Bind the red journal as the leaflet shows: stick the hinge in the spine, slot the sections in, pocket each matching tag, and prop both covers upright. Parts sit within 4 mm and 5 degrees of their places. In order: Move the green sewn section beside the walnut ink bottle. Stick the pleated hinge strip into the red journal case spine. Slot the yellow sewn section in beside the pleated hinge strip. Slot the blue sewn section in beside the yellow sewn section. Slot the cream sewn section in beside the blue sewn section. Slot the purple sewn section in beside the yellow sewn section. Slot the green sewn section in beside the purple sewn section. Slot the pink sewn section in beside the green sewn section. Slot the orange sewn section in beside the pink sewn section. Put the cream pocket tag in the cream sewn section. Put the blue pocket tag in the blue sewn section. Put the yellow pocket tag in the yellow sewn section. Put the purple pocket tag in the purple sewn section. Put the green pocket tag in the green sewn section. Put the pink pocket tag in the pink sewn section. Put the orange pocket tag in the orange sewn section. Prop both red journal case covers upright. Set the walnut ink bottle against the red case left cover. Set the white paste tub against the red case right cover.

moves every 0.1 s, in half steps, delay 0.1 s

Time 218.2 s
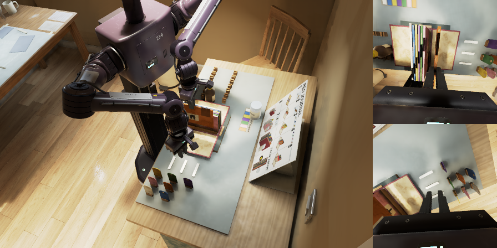C553 R470750403500600500430500428014e403650395 L482741456500600501462501408005e520630509

L513550530
L513528532
L508514523
L503504512
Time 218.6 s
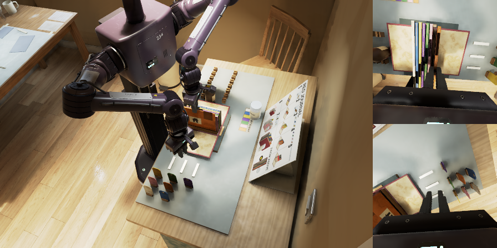C553 R470750404500600500430500428014e403650395 L485751461500600500462500407005e524636507

hold
hold
hold
hold
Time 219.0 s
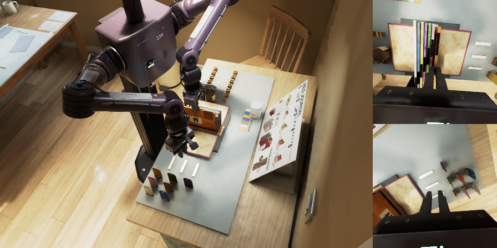C553 R470750403500600500430500428014e403650395 L485751462500600500462500407005e524636507

hold
L502498505
hold
L502500505
hold
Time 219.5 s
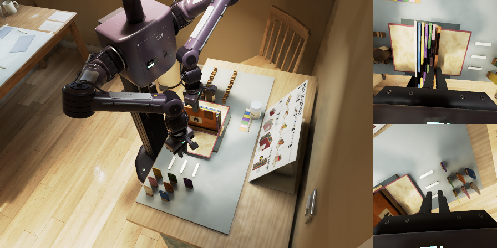C553 R470750403500600500430500428014e403650395 L485751462500600500462500407005e525636507

hold
L502500501
L506504501
L508508501
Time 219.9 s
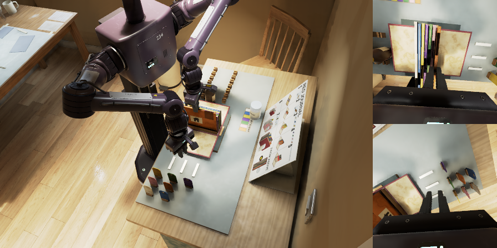C553 R470750403500600500430500428014e403650395 L486752462500600500462500407005e525636507

L507510503
L503514503
L501516503
L499512502
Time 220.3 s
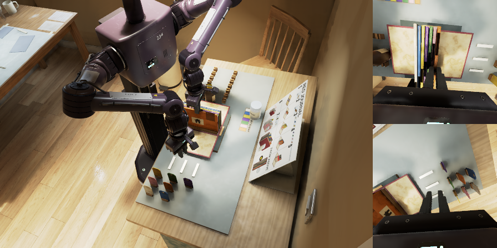C553 R470750403500600500430500428014e403650395 L487755462500600500462500407005e526638507

L499508502
hold
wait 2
L498498504500500500510
L498498504500500500509
